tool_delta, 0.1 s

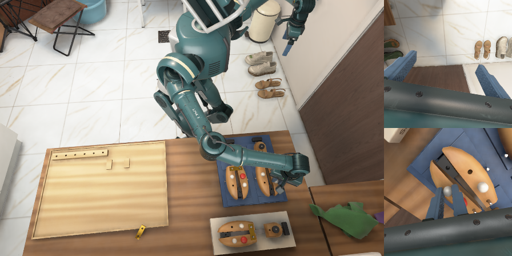R 376 926 237, 0 100 0, -92 0 40, 16. L 478 775 879, -1 100 0, 20 0 98, 110. Base. Camera 1756, 1 89 46, 100 -2 0

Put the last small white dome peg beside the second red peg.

R500501504500500500515 L500500500 B500500500
